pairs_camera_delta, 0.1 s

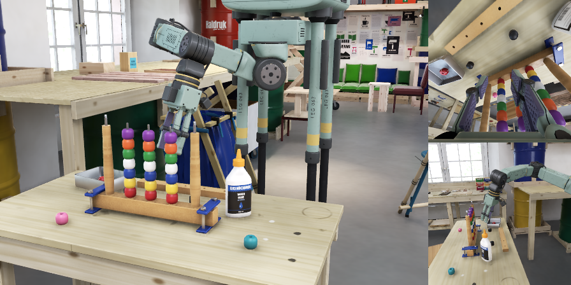R -113 4 1136, -29 96 1, 58 18 -80, 46. Camera 414, 0 -97 -23

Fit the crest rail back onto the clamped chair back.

position x=+12 y=+25 z=+38 rotation rx=+3.6 ry=+22.0 rz=-2.0
